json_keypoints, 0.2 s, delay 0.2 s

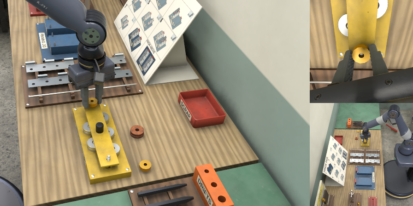R 511 -101 62, 0 0 -100, -95 -31 0, 29. Base. Camera 367 -879 719, 30 71 -64, 95 -31 10
{"arm": {"points": [510.7, -101.7, 182.0, 533.7, -93.9, 62.0, 487.3, -108.9, 62.1]}, "base": [0.0, 0.0, 0.000]}

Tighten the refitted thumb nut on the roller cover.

{"arm": {"points": [510.4, -101.0, 181.4, 518.3, -106.8, 61.4, 502.4, -94.7, 61.4]}, "base": [0.0, -0.1, 0.000]}
